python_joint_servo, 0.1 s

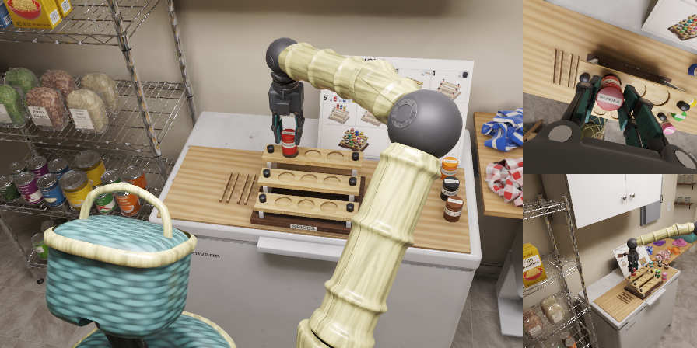R joints 139 25 41 88 -43 -75 43, 798 -155 204, -1 0 -100, -12 -99 0, 39. Torso joints 495. Camera -277 -271 1077, 72 14 -68, 11 -99 -8
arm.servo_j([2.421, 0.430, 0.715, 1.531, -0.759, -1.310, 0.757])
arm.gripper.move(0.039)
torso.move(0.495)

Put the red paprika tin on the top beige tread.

arm.servo_j([2.417, 0.429, 0.714, 1.529, -0.760, -1.308, 0.755])
arm.gripper.move(0.036)
